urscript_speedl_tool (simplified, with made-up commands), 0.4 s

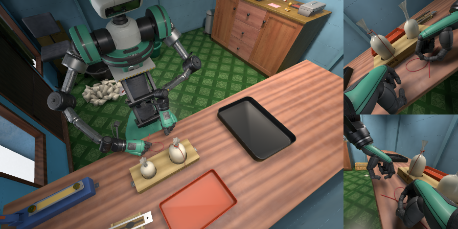R -175 779 390, 36 84 41, 92 -25 -28, 0, tips 18 39 107, 19 50 108, 7 45 63, -10 43 56, -22 42 51. L -84 771 466, -12 99 -4, -39 -1 92, 4, tips 18 -33 107, 18 -61 108, 6 -43 74, -10 -40 66, -21 -39 59. Base. Camera 796, -4 80 60, 100 5 0

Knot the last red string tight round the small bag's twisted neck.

right: speedl(in_tool([0.000, 0.000, 0.000, 0.00, 0.00, 0.00]), a=5)
right: rq_move(255)
right: set_thumb([0.000, 0.000, 0.000])
right: set_index([0.000, 0.000, 0.000])
right: set_middle([0.000, 0.000, 0.000])
right: set_ring([0.000, 0.000, 0.000])
right: set_little([0.000, 0.000, 0.000])
left: speedl(in_tool([0.067, -0.073, 0.034, 0.01, -0.05, 0.67]), a=5)
left: rq_move(244)
left: set_thumb([0.000, 0.000, 0.000])
left: set_index([0.000, 0.000, 0.000])
left: set_middle([0.000, 0.000, 0.000])
left: set_ring([0.000, 0.000, 0.000])
left: set_little([0.000, 0.000, 0.000])
set_base([0.000, 0.000, 0.000])
